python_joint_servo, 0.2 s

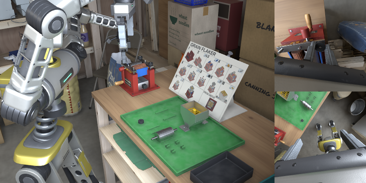R joints 157 -4 -119 61 -19 103 -125, 339 39 506, 0 0 -100, 0 -100 0, 110. L joints 42 123 -73 89 -63 67 162, 164 654 163, 0 0 -100, -30 95 0, 27. Torso joints 450. Base. Camera 564 -904 817, -18 86 -48, 98 18 -5
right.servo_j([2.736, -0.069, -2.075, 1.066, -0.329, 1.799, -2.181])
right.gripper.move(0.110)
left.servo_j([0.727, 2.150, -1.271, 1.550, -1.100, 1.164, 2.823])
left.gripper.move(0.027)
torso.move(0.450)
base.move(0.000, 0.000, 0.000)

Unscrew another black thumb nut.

left.gripper.move(0.037)
